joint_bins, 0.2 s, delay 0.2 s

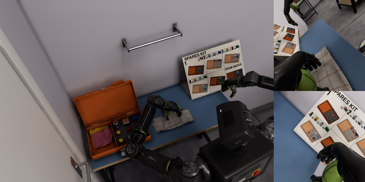R joints 115 85 -92 132 80 -77 47, 393 -306 104, 5 3 -100, 100 5 6, 46, tips 15 17 124, 21 77 125, 4 77 125, -12 78 122, -28 80 109. L joints 75 33 -59 96 101 -83 -38, 450 57 45, 3 -1 -100, 14 99 0, 60, tips 15 -9 125, 21 -84 126, 4 -84 125, -13 -85 122, -28 -87 109. Torso joints 230. Base. Camera -305 486 1152, 69 -21 -69, -42 -89 -15

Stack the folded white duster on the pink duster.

128 128 128 129 128 128 129 122 128 128 128 128 128 128 128 128 128 128 128 128 128 128 128 128 129 128 129 128 128 128 159 128 128 128 128 128 128 128 128 128 128 128 128 128 128 128 128 128 128 128
